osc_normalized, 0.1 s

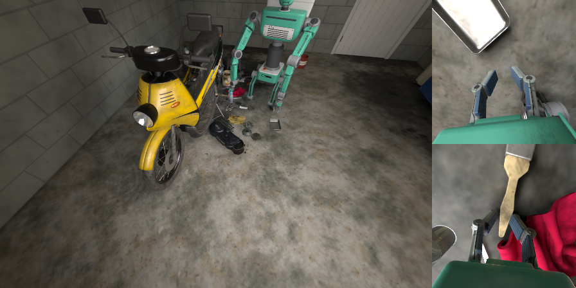R 276 -430 13, 5 -25 -97, -97 -23 1, 27. L 395 251 100, 14 0 -99, 0 -100 0, 28. Base. Camera 2044 433 1423, -52 -33 -78, -50 87 -3

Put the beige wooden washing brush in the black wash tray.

[0.000, 0.000, 0.000, 0.000, 0.000, 0.000, 0.97, 0.000, 0.000, 0.000, 0.000, 0.000, 0.000, 0.51, 0.000, 0.000, 0.000]
